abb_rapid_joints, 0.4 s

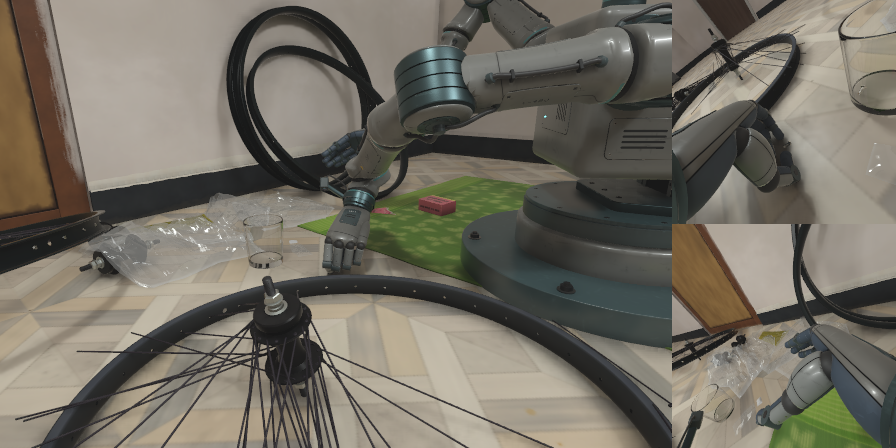R joints 151 38 -8 130 -50 46 44, 541 -211 177, 46 74 -49, 84 -54 -1, 93, tips 15 -10 122, 21 103 119, 4 105 123, -13 105 119, -28 102 98. L joints 86 13 63 86 26 119 -56, 521 71 -5, 17 1 -99, -12 -99 -3, 6, tips 17 -29 103, 18 -64 104, 6 -36 86, -9 -31 78, -19 -32 70. Torso joints 13. Camera 388 819 344, 16 -94 -31, -99 -16 -2
T_ROB_R: MoveAbsJ [150.7,38.3,-8.2,129.6,-50.5,46.5,43.6], vmax, fine, tool0;
T_ROB_R: g_MoveTo 93.1;
T_ROB_R: Set_thumb [14.8,-9.7,122.0];
T_ROB_R: Set_index [21.3,103.4,119.1];
T_ROB_R: Set_middle [3.9,105.1,122.9];
T_ROB_R: Set_ring [-12.6,105.4,119.5];
T_ROB_R: Set_little [-28.4,101.5,98.4];
T_ROB_L: MoveAbsJ [86.5,12.7,63.5,86.3,26.5,119.4,-55.6], vmax, fine, tool0;
T_ROB_L: g_MoveTo 6.2;
T_ROB_L: Set_thumb [17.2,-28.6,102.6];
T_ROB_L: Set_index [18.1,-63.6,104.5];
T_ROB_L: Set_middle [6.3,-36.0,86.4];
T_ROB_L: Set_ring [-8.7,-31.2,78.4];
T_ROB_L: Set_little [-18.6,-32.1,70.3];
Set_torso [12.5];

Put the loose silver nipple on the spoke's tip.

T_ROB_R: MoveAbsJ [150.5,38.4,-8.1,129.5,-50.5,46.6,43.5], vmax, fine, tool0;
T_ROB_L: MoveAbsJ [87.2,15.5,63.1,90.1,24.4,114.1,-63.6], vmax, fine, tool0;
T_ROB_L: g_MoveTo 0.0;
T_ROB_L: Set_thumb [18.2,-37.7,100.4];
T_ROB_L: Set_index [19.6,-54.5,100.0];
T_ROB_L: Set_middle [6.3,-34.5,83.4];
T_ROB_L: Set_ring [-8.7,-30.2,74.9];
T_ROB_L: Set_little [-17.1,-31.6,67.3];
Set_torso [13.5];
